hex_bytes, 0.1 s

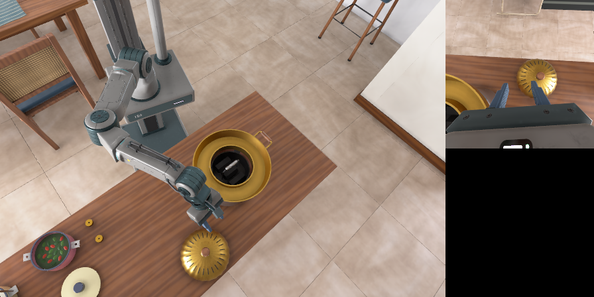R 37 915 178, 34 88 -33, -66 -2 -75, 48. Base. Camera 1143, 6 89 45, 100 -7 0

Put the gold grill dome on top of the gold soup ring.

7BC8B68DF7E3894844904800800800
